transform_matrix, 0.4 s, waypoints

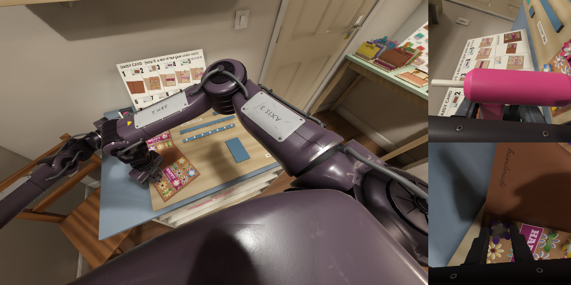R 420 109 32, 0 0 -100, 60 -80 0, 29. L 660 136 144, 51 -85 -11, -21 0 -98, 48. Base. Head -23 55. Camera 123 -25 599, 53 -22 -82, -38 -92 0
right matrix: 0.798 0.603 0.002 0.420 0.603 -0.798 -0.002 0.109 0.000 0.003 -1.000 0.032; gripper: 0.029
left matrix: -0.835 -0.209 0.509 0.660 -0.520 0.000 -0.854 0.136 0.179 -0.978 -0.108 0.144; gripper: 0.048
base: 0.000 0.000 0.000
head: -0.395 0.959

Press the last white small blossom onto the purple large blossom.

right matrix: 0.797 0.604 -0.002 0.419 0.604 -0.797 0.004 0.109 0.001 -0.005 -1.000 0.038; gripper: 0.000
left matrix: -0.836 -0.208 0.509 0.660 -0.520 0.000 -0.854 0.136 0.178 -0.978 -0.108 0.144; gripper: 0.047
